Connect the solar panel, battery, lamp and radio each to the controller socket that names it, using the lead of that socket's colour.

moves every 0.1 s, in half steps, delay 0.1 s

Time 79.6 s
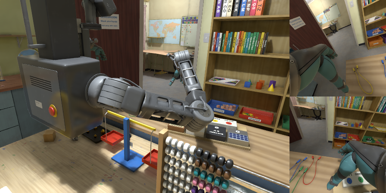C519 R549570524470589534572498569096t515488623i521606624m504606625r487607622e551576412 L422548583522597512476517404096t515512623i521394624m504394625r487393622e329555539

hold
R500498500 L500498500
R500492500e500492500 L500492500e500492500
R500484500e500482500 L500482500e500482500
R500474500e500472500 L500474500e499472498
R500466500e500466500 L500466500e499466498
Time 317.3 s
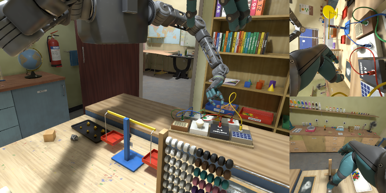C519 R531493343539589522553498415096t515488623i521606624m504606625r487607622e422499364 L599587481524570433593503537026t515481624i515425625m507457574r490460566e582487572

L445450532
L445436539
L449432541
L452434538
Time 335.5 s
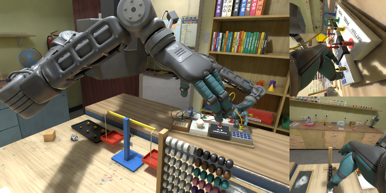C519 R531533343539589522553498415096t515488623i521606624m504606625r487607622e422539364 L634615475489567426599500486015t515475624i516432626m506457575r490460566e592543539

hold
L500500500
hold
L499504498t500497499i500504499m500500499
L498508492t501492498i501508498m500500498r500500498
L496512488t500497499i500503499m500500499r501500500
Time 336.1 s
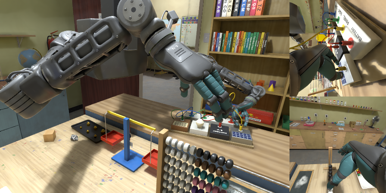C519 R531533343539589522553498415096t515488623i521606624m504606625r487607622e422539364 L634616475489567426599500486013t515473624i516434625m506457574r490460566e592543539

L496514487t500494499i500506499m500500499r500500499
L495512489t501491498i501509498m500500497r500500497
Lt501489497i501510497
Lt500506502i499493502m500500502r500500502
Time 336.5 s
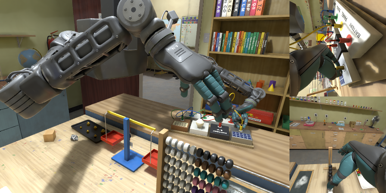C519 R531533343539589522553498415096t515488623i521606624m504606625r487607622e422539364 L633618472489567426599500486002t516465622i516441624m506457571r490460563e591545536

Lt499509502i498490502m500500502
Lt499510502i498490502m500500502
Lt499504501i499497500m500500501
Li500501500
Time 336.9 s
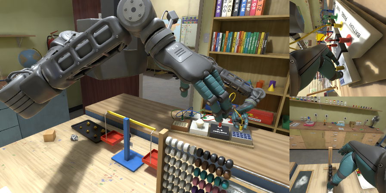C519 R531533343539589522553498415096t515488623i521606624m504606625r487607622e422539364 L633618472489567426599500486015t515474624i515432626m507457573r490460566e591545536

Lt500493500i501507500
L502500499
Lt501494500i501507500
Lt500495500i500507500
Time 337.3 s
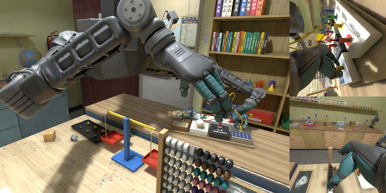C519 R531533343539589522553498415096t515488623i521606624m504606625r487607622e422539364 L633618472489567426599500486006t515469625i515438626m507457574r490460566e591545536

Lt500495500i501506500
Lt500495500i500501499
Lt500494498i501509497
L502500499t501484494i503519493m500500498r500500498
Lt502476490i505528489m500500497r500500497
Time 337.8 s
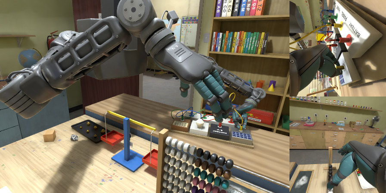C519 R531533343539589522553498415096t515488623i521606624m504606625r487607622e422539364 L633618472489567426599500486002t515465625i515440626m507457574r490460566e591545536

Lt503474489i506529487m500500497
Lm500500497r500500497
Lm500500497r500500497
Lm500500497
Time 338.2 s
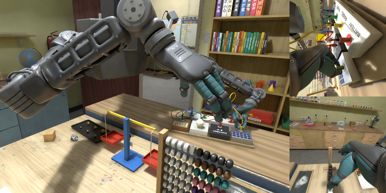C519 R531533343539589522553498415096t515488623i521606624m504606625r487607622e422539364 L633618472489567426599500486000t515464624i516442626m507456570r490460563e591545536

Lm500500497r500500497
hold
L501504502m500500497r500499497
L501506502
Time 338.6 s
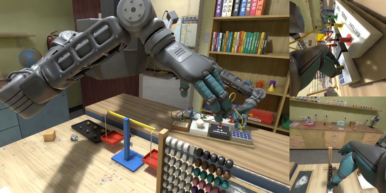C519 R531533343539589522553498415096t515488623i521606624m504606625r487607622e422539364 L633618472489567426599500486000t515464624i516442626m507456567r490460559e591545536

L502508504m500500497r500499498
L502510504
hold
L501510502m500499499r500499499
